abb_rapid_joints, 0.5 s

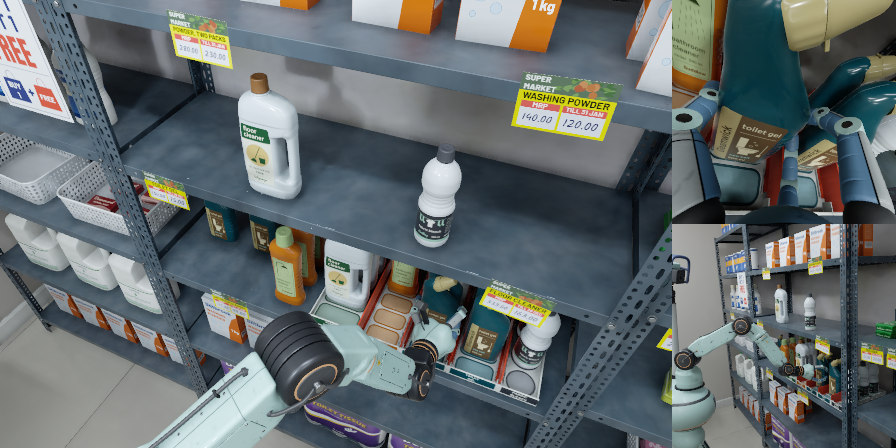R joints 33 53 90 -35 -46 112, 696 -336 122, 96 -13 -27, -14 -99 -1, 74, tips 0 -78 146, 19 21 147, -18 23 148. Torso joints 313. Base. Camera -40 -375 1071, 66 30 -69, 41 -91 0
MoveAbsJ [32.8,52.7,89.7,-35.4,-46.5,112.4], vmax, fine, tool0;
g_MoveTo 73.8;
Set_thumb [0.0,-77.8,145.8];
Set_index [18.8,20.8,147.2];
Set_middle [-18.0,22.6,147.7];
Set_torso [313.3];
Set_base [0.0,0.0,0.0];

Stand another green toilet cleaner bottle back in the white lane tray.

MoveAbsJ [32.8,53.9,87.9,-36.7,-46.3,113.2], vmax, fine, tool0;
g_MoveTo 58.8;
Set_thumb [0.0,-47.9,150.9];
Set_index [14.1,0.0,141.6];
Set_middle [-11.4,-0.8,141.6];
Set_base [0.0,-0.1,0.0];
